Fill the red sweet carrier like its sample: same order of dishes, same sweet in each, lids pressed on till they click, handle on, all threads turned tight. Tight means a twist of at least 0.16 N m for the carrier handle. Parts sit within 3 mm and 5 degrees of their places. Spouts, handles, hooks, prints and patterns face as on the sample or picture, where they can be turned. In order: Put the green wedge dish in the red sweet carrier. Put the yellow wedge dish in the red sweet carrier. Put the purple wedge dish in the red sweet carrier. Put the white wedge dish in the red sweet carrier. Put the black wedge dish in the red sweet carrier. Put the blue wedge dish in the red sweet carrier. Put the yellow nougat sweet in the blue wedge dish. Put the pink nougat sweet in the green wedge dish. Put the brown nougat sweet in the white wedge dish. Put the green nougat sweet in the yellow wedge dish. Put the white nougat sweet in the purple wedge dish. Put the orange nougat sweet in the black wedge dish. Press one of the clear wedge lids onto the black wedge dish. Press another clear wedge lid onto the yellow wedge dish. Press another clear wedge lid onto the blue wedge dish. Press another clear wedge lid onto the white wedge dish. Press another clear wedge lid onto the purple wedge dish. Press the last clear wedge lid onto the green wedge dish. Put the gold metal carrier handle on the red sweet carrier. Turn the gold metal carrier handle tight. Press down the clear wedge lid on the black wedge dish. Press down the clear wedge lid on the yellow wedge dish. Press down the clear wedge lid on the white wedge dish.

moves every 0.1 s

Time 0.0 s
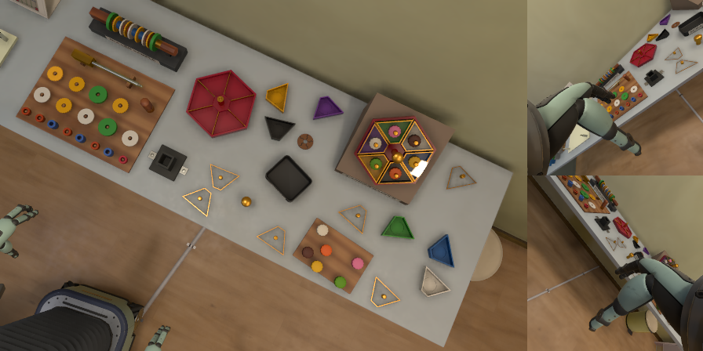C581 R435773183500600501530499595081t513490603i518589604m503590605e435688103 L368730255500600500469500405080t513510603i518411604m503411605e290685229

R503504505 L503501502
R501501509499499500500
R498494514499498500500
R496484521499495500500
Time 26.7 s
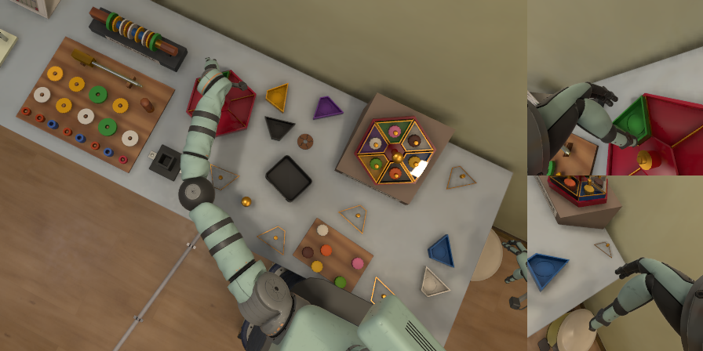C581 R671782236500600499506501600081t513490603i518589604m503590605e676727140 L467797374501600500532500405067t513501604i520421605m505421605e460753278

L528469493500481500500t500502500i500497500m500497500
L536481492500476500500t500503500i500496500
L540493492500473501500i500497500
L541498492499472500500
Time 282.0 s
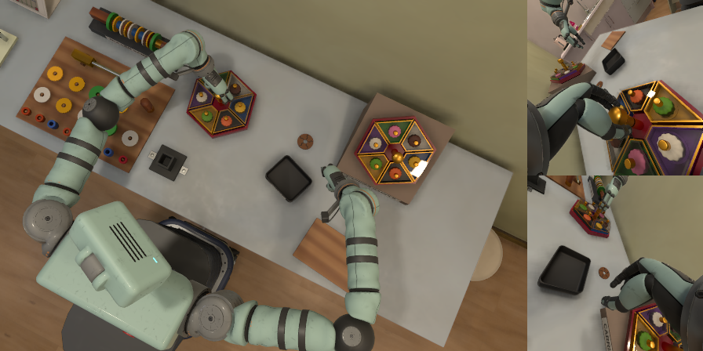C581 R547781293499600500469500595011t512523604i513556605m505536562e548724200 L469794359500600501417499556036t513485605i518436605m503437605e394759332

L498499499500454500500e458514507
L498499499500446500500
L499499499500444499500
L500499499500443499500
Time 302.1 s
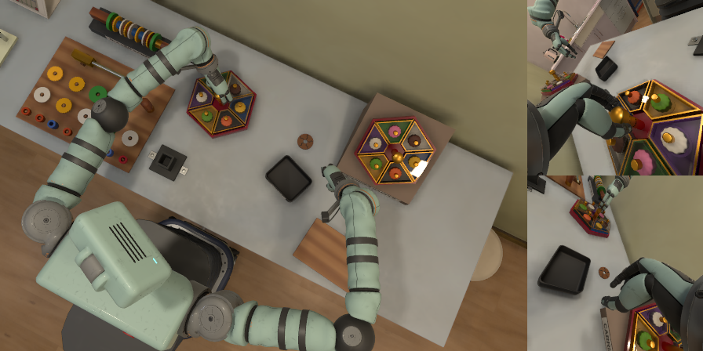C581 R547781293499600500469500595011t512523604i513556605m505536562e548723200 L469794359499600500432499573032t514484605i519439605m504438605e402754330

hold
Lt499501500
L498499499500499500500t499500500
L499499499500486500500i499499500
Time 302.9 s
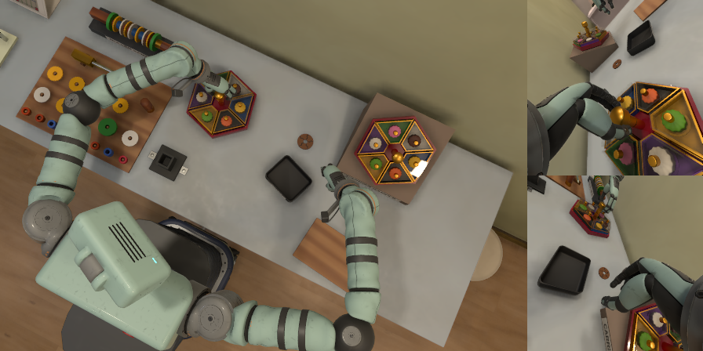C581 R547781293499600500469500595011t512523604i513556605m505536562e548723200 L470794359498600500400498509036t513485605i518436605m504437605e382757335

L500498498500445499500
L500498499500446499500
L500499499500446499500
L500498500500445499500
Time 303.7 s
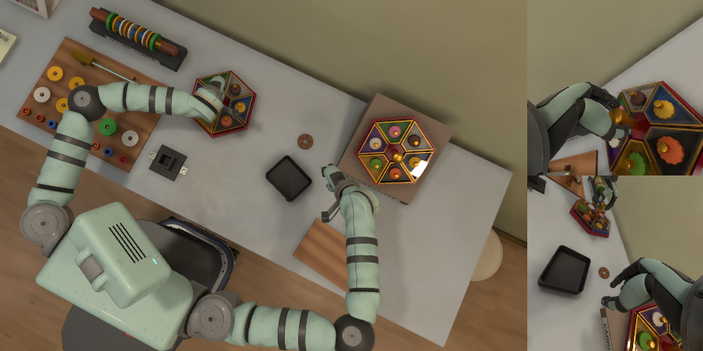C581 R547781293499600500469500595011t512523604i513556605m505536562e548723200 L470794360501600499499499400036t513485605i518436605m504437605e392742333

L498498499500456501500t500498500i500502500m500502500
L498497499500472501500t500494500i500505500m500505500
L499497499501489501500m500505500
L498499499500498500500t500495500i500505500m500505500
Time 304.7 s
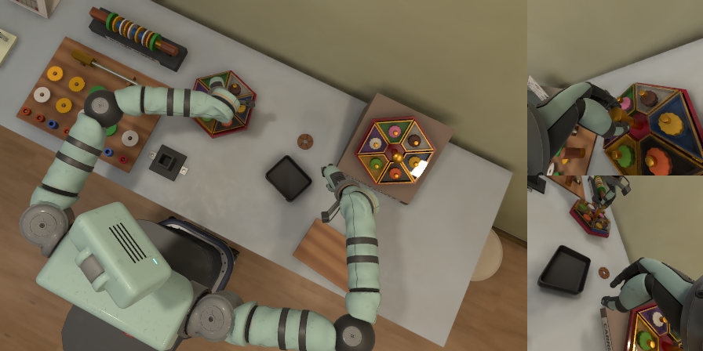C581 R547781293499600500469500595011t512523604i513556605m505536562e548723200 L470794360500600500532500405025t513479604i518442605m503441605e403739329

L498499499500531500500m500505499
L498499499500544500500
L498499499499552499500t500487497i499507499e458515512
L498499499499555499500t499485496i499508498m501506498
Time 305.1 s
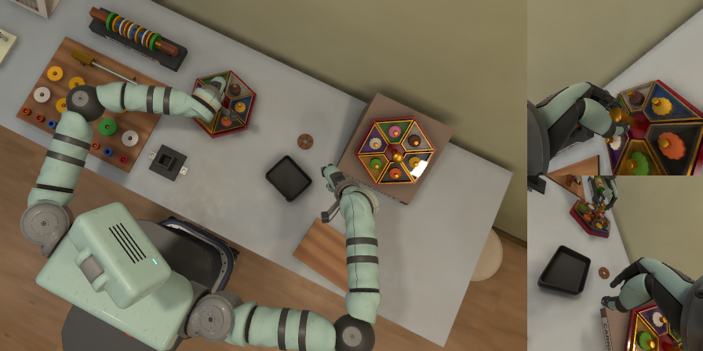C581 R547781293499600500469500595011t512523604i513556605m505536562e548723200 L470794359499600499471499404025t514480604i518443605m503441605e388744334

L499499499500555499500t499484496i499509498
L499499499500555499500
L498499500500556500500t499483495i500508498
L498499501500555500500
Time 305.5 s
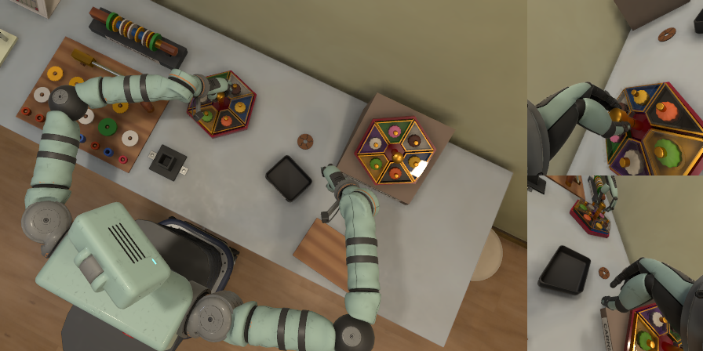C581 R547781292499600500469500595011t512523604i513556605m505536562e548723200 L470794359498600500409498458024t514480605i518444605m504442605e377750336

L499499501499555499500
L499499501499556499500
L499499501499556499500
L500499500499551499500
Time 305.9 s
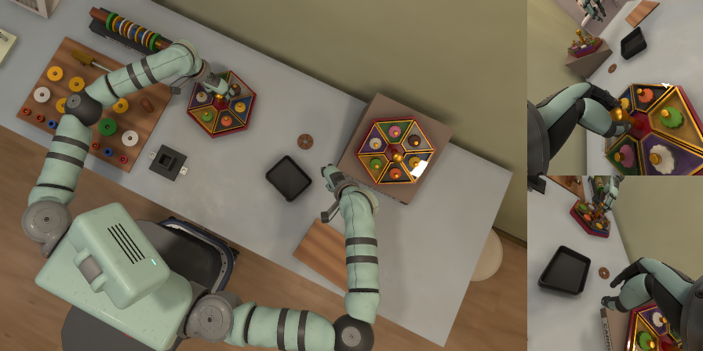C581 R547781292499600500469500595011t512523604i513556605m505536562e548723200 L469794359499600501408499539024t517480604i518444605m504442605e387756334

L500499500499544499500t495484495
L500498500500528500500
L501499499500511500500
Lt493484495
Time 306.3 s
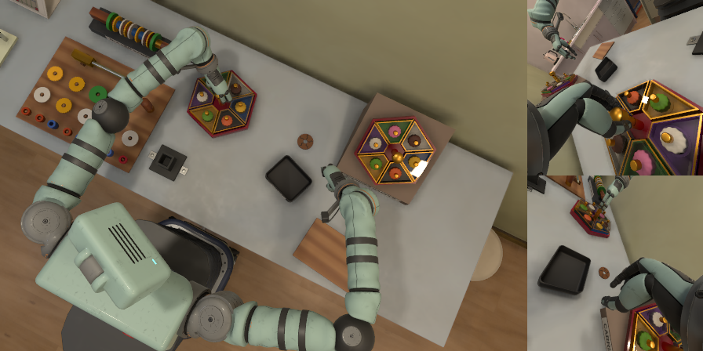C581 R547781293499600500468500595011t512523604i513556605m505536562e548723200 L470794359500600500433500574024t516479604i518443605m504442605e403753329

L499498498
hold
hold
Lt496487497i499507498
Lt498494499i500503499m500502499
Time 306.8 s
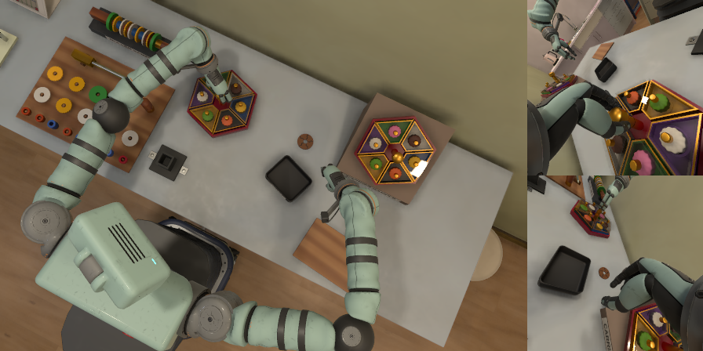C581 R547781293499600500469500595011t512523604i513556605m505536562e548723200 L469794359500600500433500575024t515480604i518443605m504442605e403753329

Lt500501500i500499500m500499500
hold
Lt499501500i500498500m500498500
Lt499501500i500498500m500497500
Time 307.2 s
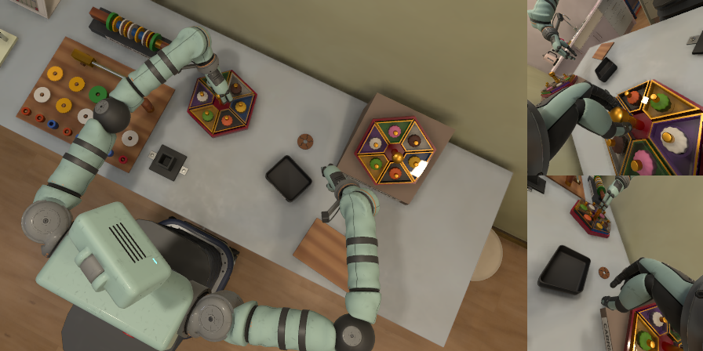C581 R547781293499600500469500595011t512523604i513556605m505536562e548723200 L470794359500600500433500574029t516482605i518441605m504440605e403753329

Lt499503500i500496500m500496500
hold
Lt499502499
Lt499501500
L498499498500499500500i500499500
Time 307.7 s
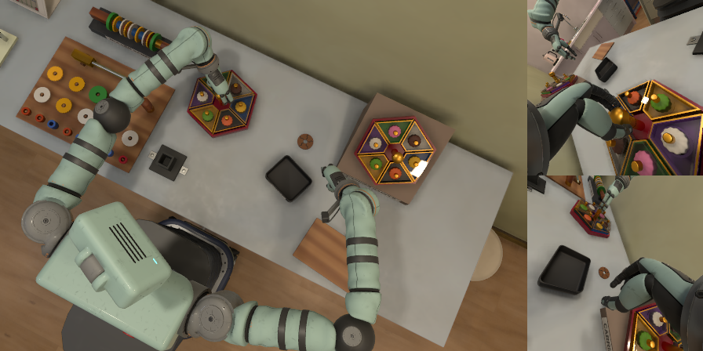C581 R547781293499600500469500595011t512523604i513556605m505536562e548723200 L470794359500600500433500574035t515485604i518438605m504437605e403753329

L499498499500486500500t499500500
L499498499500469500500t499500500i499499500
L498499499500456500500
L498498499500448500500t499500500
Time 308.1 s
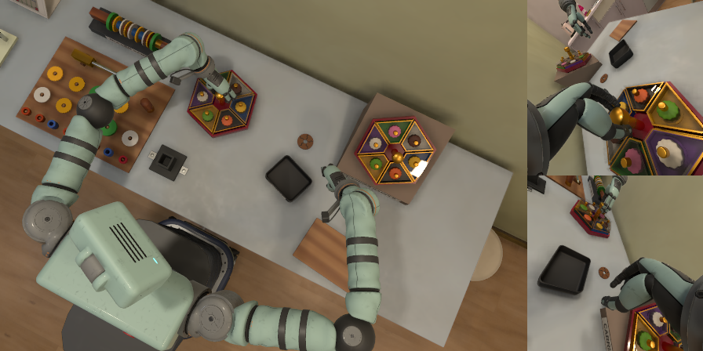C581 R547781293499600500468500595011t512523604i513556605m505536562e548723200 L470794359499600500409499541036t514485604i518437605m504436605e388757334

L499498499500445499500e462488507
L500498499500445499500
L500498499500446499500
L500499499500446499500
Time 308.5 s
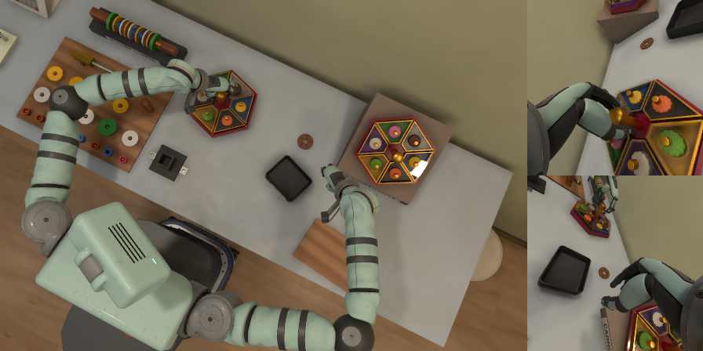C581 R547781293499600500469500595011t512523604i513556605m505536562e548723200 L470794359498600500408498461036t513485604i517437605m504436605e377749336

L499499500500445499500
L499498500500445499500
L499497501501444500500
L499498501501445501500
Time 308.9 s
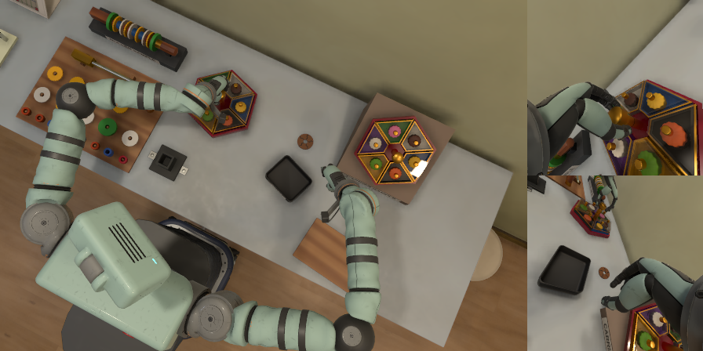C581 R547781293499600500469500595011t512523604i513556605m505536562e548723200 L470794360500600499468499405036t513485604i517437605m504436605e387741335

L499498500501449501500
L499498499500456501500t500498500i500501500m500502500
L498497499500472500500t500495500i500505500m500505500
L498497499501489500500
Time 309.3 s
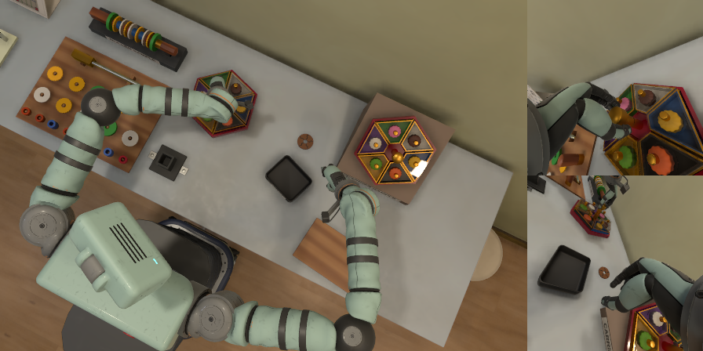C581 R547781293499600500469500595011t512523604i513556605m505536562e548723200 L471794360501600500529500404033t513484604i517438605m504438605e403737329

Lt500496500i500505500m500505500
Lt500496500i500505500m499500500
Lt500498500i500501500m500501500
Lt500492498i500505499m500503499
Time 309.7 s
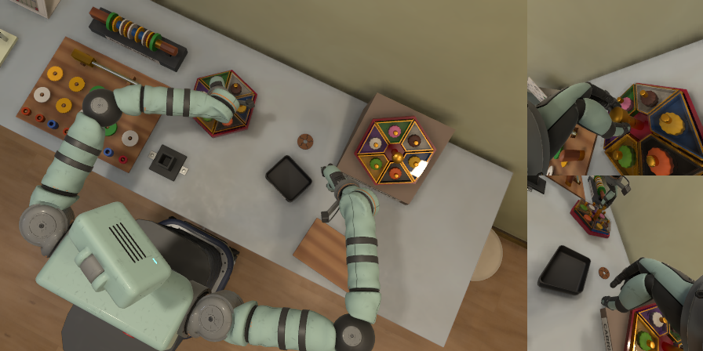C581 R547781293499600500468500595011t512523604i513556605m505536562e548723200 L471794360500600500531500405027t513481605i518441606m503440606e403737329

Lt501487496i500508497m500505498
L498499499499501500500m500505498
L499499499499514500500t500489497i500509498m500506498
L499499499500531500500t500490498i499508499
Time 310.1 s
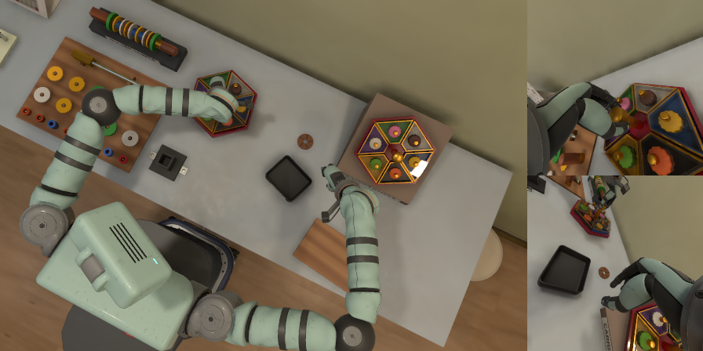C581 R547781293499600500469500595011t512523604i513556605m505536562e548723200 L471794360500600499522499403025t514479604i518442605m503441605e401738330

L498499498500544500500m500505499
L498499498499552500500t500488498i499509498e458515512
L499499498499555499500t500486497m501506499
L499499498500555499500t500485496i500511497m501507498
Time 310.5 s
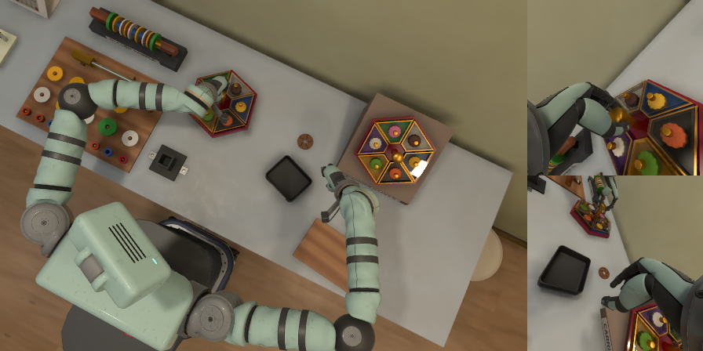C581 R547781293499600500468500595011t512523604i513556605m505536562e548723200 L471794359499600499450499413025t513479604i517442605m503441605e384743335

L498500499500555499500
L498499499499556500500
L499499499499556500500
L499499500499555499500
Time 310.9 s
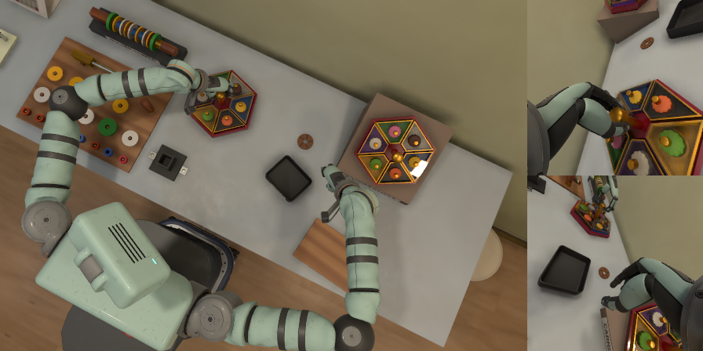C581 R547781293499600500469500595011t512523604i513556605m505536562e548723200 L470794359498600500402498480024t513480604i518443605m504442605e377751336

L499499500499555499500
L499499499499555499500
L499499499499551499500
L500499500500544500500
